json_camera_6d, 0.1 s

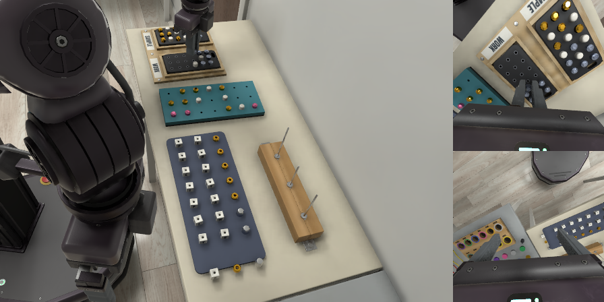R -127 111 443, -12 59 80, 8 -80 60, 110. L -89 -268 976, -12 59 80, 47 -67 57, 11. Base. Camera 693, 12 -59 -80
{"right": {"position": [-0.127, 0.111, 0.443], "rotation": [-0.989, -0.140, -0.046, 0.085, -0.798, 0.597], "gripper": 0.110}, "left": {"position": [-0.089, -0.268, 0.976], "rotation": [-0.872, -0.447, 0.199, 0.475, -0.672, 0.568], "gripper": 0.011}, "base": [0.000, 0.000, 0.000]}

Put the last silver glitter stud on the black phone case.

{"right": {"position": [-0.128, 0.111, 0.443], "rotation": [-0.989, -0.140, -0.046, 0.085, -0.798, 0.596], "gripper": 0.110}, "left": {"position": [-0.089, -0.265, 0.980], "rotation": [-0.872, -0.447, 0.199, 0.475, -0.672, 0.568], "gripper": 0.000}, "base": [0.000, 0.000, 0.000]}
